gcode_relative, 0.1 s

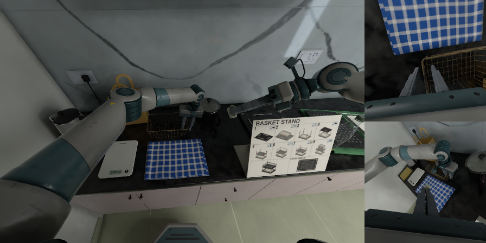R 504 -196 1204, 17 79 -59, 54 -58 -61, 3. L 686 -27 900, -2 17 -98, -8 98 17, 36. Base. Head 0 46. Camera 137 -3 1530, 69 0 -72, 0 -100 0

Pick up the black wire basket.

T1 G91 G1 X0.0 Y0.0 Z0.0 A0.0 B0.0 C0.0 S0.0
T2 G91 G1 X-0.3 Y0.9 Z-1.8
